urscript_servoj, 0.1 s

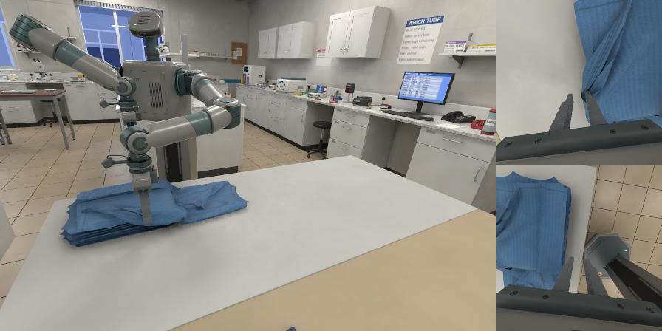R joints 115 1 -114 121 -78 59 -14, 397 66 202, 0 0 -100, -82 -58 0, 28. L joints 78 39 -88 80 -98 83 -16, 694 295 87, 0 0 -100, -83 -55 0, 30. Torso joints 748. Base. Camera 1290 721 555, -91 -15 -38, -18 98 4
servoj([2.0067, 0.0182, -1.9839, 2.1057, -1.3633, 1.0266, -0.2503]) # right
rq_move(200) # right
servoj([1.3669, 0.6882, -1.5312, 1.3931, -1.7164, 1.4521, -0.2774]) # left
rq_move(195) # left
set_torso([0.748])
set_base([0.000, 0.000, 0.0000])

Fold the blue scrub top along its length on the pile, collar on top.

servoj([1.3617, 0.6877, -1.5320, 1.3892, -1.7179, 1.4464, -0.2815]) # left
set_base([0.000, 0.000, -0.0005])
